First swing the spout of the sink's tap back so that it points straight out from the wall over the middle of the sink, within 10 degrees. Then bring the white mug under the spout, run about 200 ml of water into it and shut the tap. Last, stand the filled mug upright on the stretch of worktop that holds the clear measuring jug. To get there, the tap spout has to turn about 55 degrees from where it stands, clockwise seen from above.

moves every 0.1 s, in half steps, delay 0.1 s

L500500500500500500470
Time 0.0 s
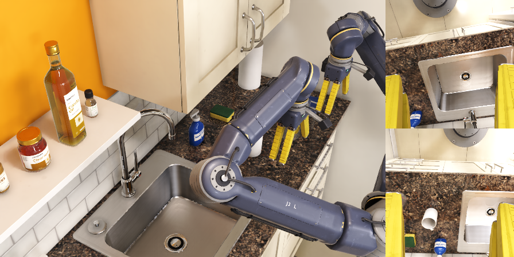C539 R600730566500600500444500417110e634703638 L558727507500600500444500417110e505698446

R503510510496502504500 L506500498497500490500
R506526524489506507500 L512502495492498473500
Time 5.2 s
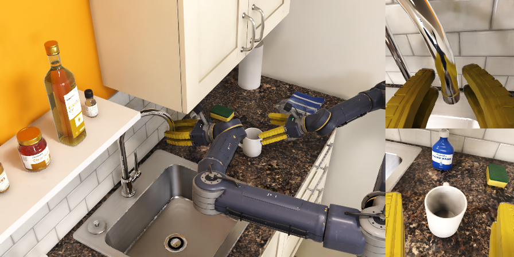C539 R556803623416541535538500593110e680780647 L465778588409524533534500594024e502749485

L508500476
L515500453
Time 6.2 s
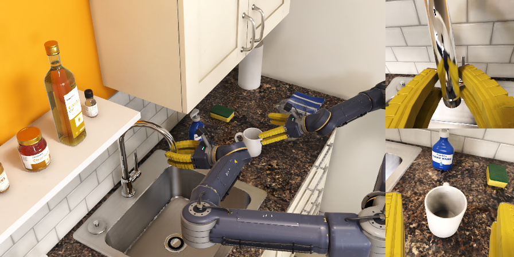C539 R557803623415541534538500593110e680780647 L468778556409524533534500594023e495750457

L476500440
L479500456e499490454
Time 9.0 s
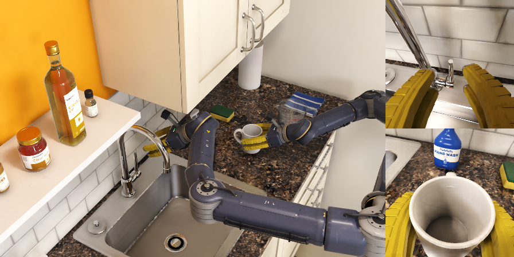C539 R540815624415541535538500593073e667789644 L448786577418553519523500597036e500752479

hold
L500498500
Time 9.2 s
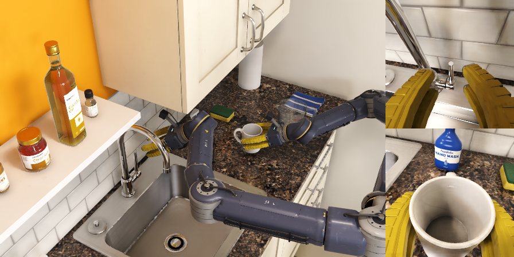C539 R541815624416541535538500593073e667789644 L447786577418553520523500597036e501752480

R496500498
R481500481500498500500
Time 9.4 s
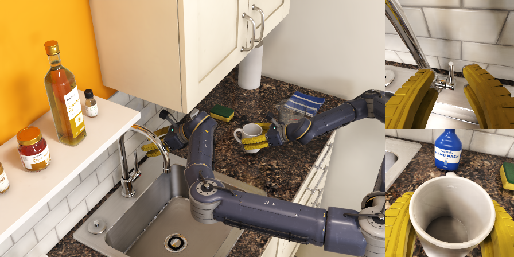C539 R540815624416541535538500593073e667789644 L447786577418553520523500597036e500752479

R465500461
R446500440500498500500
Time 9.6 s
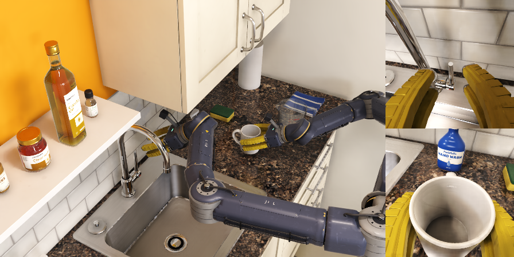C539 R537815620415541534537500593073e662791643 L447786577418553520523500597036e500752479

R433500427
R425502419500498500500
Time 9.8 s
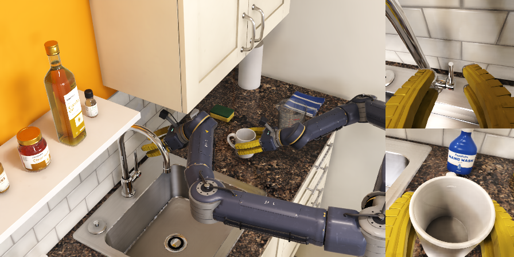C539 R532815615415541533536500593073e658793642 L447786577418553520523500597036e500752479

R424502417500496500500
R424500417
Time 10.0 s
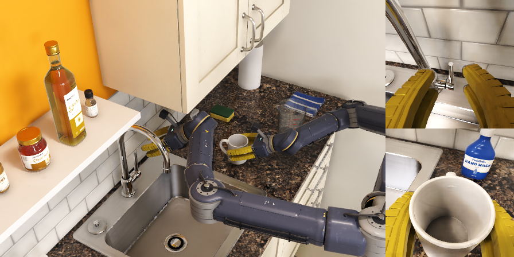C539 R524816606415541532536500593073e647797637 L447786577418553520523500597036e500752479

R423500419500496502500
R423500419
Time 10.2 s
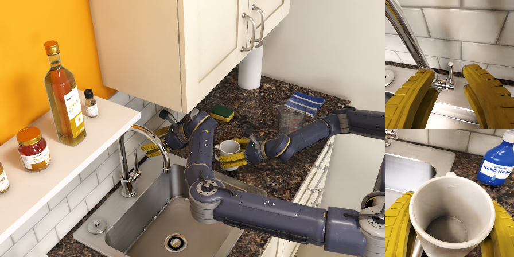C539 R513816595414541531534500594073e632801629 L447786577418553520523500597036e500752479

R423502419500496500500
R424504417
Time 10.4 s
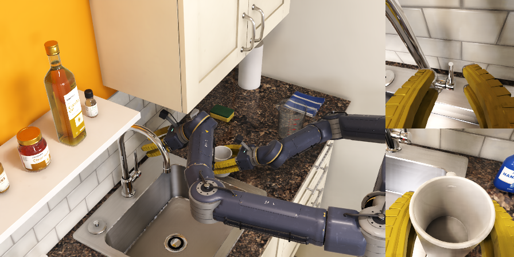C539 R505816587414540530533500594073e622803623 L447786577418553520523500597036e500752479

R425508419500496500500
R427526427500494500500
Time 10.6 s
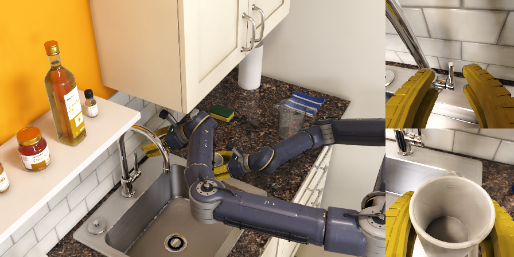C539 R497817578413541529532500595073e613804616 L447786577418553520523500597036e500752479

R428546435498494500500 L498502500500500500490
R434564443498492500500 L488518503502500504500
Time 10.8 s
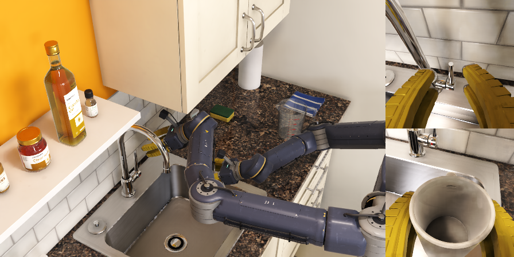C539 R491820572413541528530500595073e610805612 L447786577418553520523500597036e500752479

R436570443500492500500 L476536506503500510500
R434558439500490500500 L467546508503500514500
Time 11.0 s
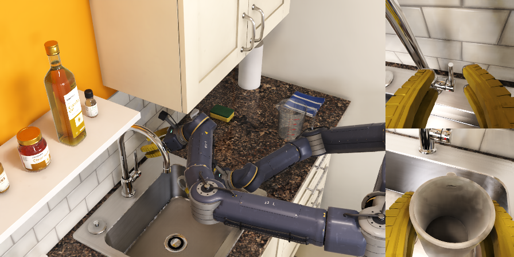C539 R482829565412541525527500596073e602807603 L444789578416550520523500597036e501754480

R431540429500488500500 L465548510503502514500e507526511
R431524425500488500500 L461548509503502514500
